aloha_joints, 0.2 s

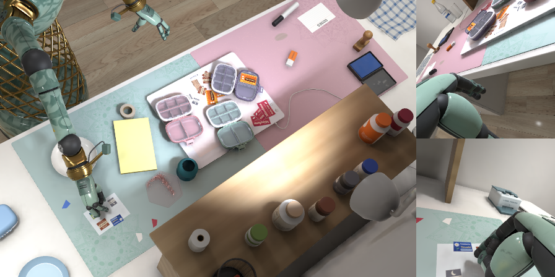R joints 137 42 -35 65 -18 -1 52, 429 -613 28, 51 -11 -86, 17 -96 22, 0, tips 18 38 68, 15 40 104, 5 37 62. L joints 130 3 58 98 89 58 -85, 427 -20 23, 0 0 -100, -100 0 0, 81, tips 13 10 103, 18 -89 104, 3 -89 105. Torso joints 448. Camera 534 -1010 1363, 9 44 -89, 97 15 17
[2.276, 0.046, 1.017, 1.709, 1.552, 1.016, -1.488, 1.00, 0.013, 0.010, 0.103, 0.018, -0.089, 0.104, 0.003, -0.089, 0.105, 2.384, 0.739, -0.611, 1.135, -0.306, -0.012, 0.899, 0.00, 0.018, 0.038, 0.068, 0.015, 0.040, 0.104, 0.005, 0.037, 0.062, 0.448]

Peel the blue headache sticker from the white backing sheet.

[2.275, 0.046, 1.017, 1.709, 1.552, 1.016, -1.488, 1.00, 0.013, 0.010, 0.103, 0.018, -0.089, 0.104, 0.003, -0.089, 0.105, 2.410, 0.766, -0.585, 1.141, -0.397, 0.003, 0.798, 0.00, 0.018, 0.038, 0.068, 0.015, 0.040, 0.104, 0.005, 0.037, 0.062, 0.448]
